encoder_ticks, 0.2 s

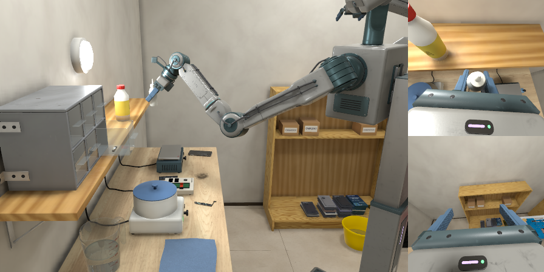R joints 38 121 123 77 -86 -113, 389 -568 1614, 61 -62 -50, -71 -70 1, 110. L joints 53 22 78 -3 -95 -157, 777 509 1278, 51 40 -76, 61 -79 0, 33. Torso joints 922. Camera -417 1391 1590, 66 -68 -32, -72 -70 0
2481,3422,3451,2928,1066,763,110,2656,2294,2935,2011,963,265,33,922

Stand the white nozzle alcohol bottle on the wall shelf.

2480,3424,3451,2930,1068,764,110,2756,2297,2748,2002,1061,232,29,922
